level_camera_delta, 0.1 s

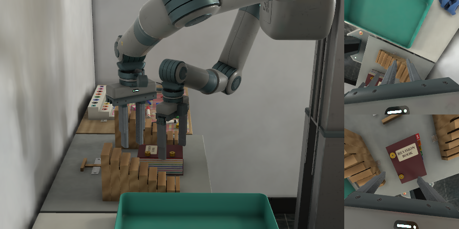R 7 670 1518, 0 100 0, 51 0 86, 115. L -105 549 1292, -1 100 0, -84 0 -54, 34. Base. Camera 760, 0 34 94, 100 -1 0

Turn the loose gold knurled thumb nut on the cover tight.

R494494507500490500500 L500500500500500500500 B500500500
